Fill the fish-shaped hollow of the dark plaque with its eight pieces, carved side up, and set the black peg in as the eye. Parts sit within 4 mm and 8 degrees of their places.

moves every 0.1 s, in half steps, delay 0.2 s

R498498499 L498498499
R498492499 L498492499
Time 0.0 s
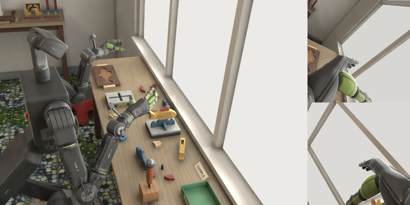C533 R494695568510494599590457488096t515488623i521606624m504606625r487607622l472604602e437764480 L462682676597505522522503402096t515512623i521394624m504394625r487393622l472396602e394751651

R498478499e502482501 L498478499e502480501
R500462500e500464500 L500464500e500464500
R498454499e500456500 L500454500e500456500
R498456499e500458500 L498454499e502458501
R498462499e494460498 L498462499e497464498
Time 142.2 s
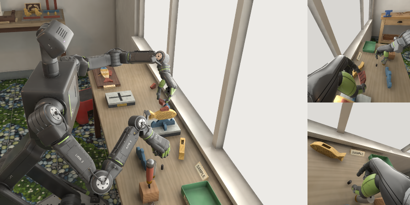C533 R518755531504599514597500476015t515526625i515568626m506543574r490540566l479539559e453740472 L520719593468585459421500562021t515479624i515430626m506455563r490458556l478458551e451693660

R506542500
R506544500
R504540498500500500500
R502534498
R502526498
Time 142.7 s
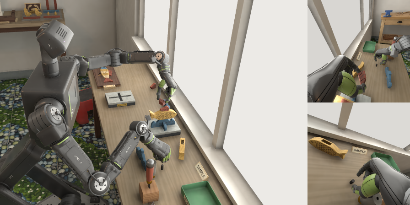C533 R520763531503599513597500476015t515526625i515568626m506543574r490540566l479539559e451742472 L520719593468585459421500562021t515479624i515430626m506455563r490458556l478458551e451693660

R500520498
R498510498
hold
hold
R500498500t500506500i500494500
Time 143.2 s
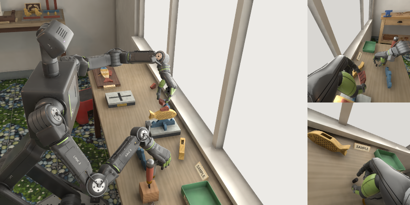C533 R521770531503599513597500476015t515526625i515568626m506543574r490540566l479539559e448744472 L520719593468585459421500562021t515479624i515430626m506455563r490458556l478458551e451693660

R500500500
R500502500t500506500i500494500
R498502498t500505500i500494500
R498502498t500505500i501494500
Rt500505500i501493500
R498500498t500505500i501493500
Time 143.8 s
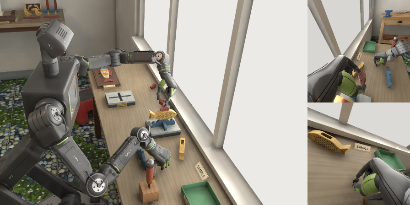C533 R521771531503599513597500476006t515531625i516562626m506543574r490540566l479539559e448744472 L520719593468585459421500562021t515479624i515430626m506455563r490458556l478458551e451693660

Rt500504498i500495498m500500499
Rt500508497i501491496m500500497r500500497l500500498
Rt501508497i501492496l501500497
Rt501511497i502490497m500500497r500500497
Rt501509498i501491498m500500497r500500497l501501498
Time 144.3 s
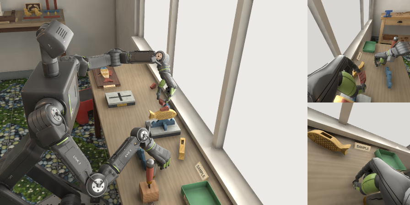C533 R521771531503599513597500476001t515534625i516557627m506543574r490540566l479539559e448744472 L520719593468585459421500562021t515479624i515430626m506455563r490458556l478458551e451693660

Rt501507499i501493499m500500497r500500497l500500498
Rm500500497r500501498l500501498
hold
R500496498
R500476500
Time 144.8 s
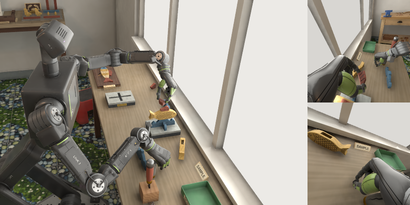C533 R521771531503599513597500476001t515535625i516557627m506544569r490540561l479540555e448744472 L520718593468585459421500562021t515479624i515430626m506455563r490458556l478458551e451693660

R502452504e524484503
R506430506
R510416504500498500500
R516406486500494500500
R521400465500488500500
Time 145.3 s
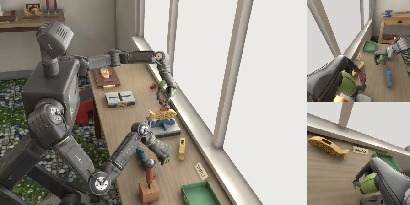C533 R522762532503599513597500476001t515535625i516557627m506544568r491541560l479540554e453741473 L520719593468585459421500562021t515479624i515430626m506455563r490458556l478458551e451694660

R528406439500482500500
R532412419500478500500
R534420413500476500500
R534422413500474500500
R532430421500476500500
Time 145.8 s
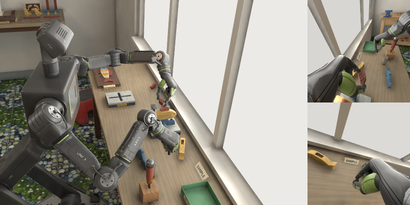C533 R527739523502599514599500487001t515535625i516557627m506544568r491541560l479540554e461731466 L520719593468585459421500562021t515479624i515430626m506455563r490458556l478458551e451693660

R526442435500482500500
R519454449500486498500
R513466462500490498500
R507482480
hold
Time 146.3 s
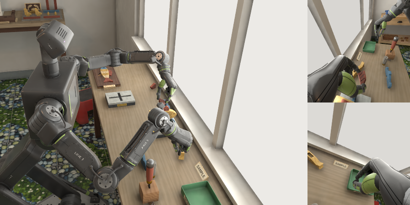C533 R536720501499599514600500509001t515535625i516557627m506544568r491541560l479540554e464719455 L520718593468585459421500562021t515479624i515430626m506455563r490458556l478458551e451693661

R498500500500500500500
hold
hold
B499502500
B498506500
B496511500
